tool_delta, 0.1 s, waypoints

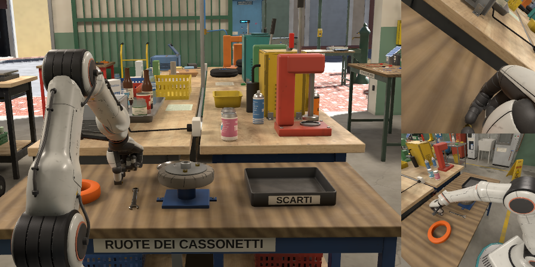R -284 522 1534, 0 100 4, 5 -4 100, 0, tips 23 52 155, 26 81 157, 9 63 92, -14 60 81, -31 58 74. Base. Camera 523, 0 22 97, 100 2 0

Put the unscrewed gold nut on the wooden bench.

R500500489500500498502t500497500i500503500m500500500r500500500l501499501 B500500500
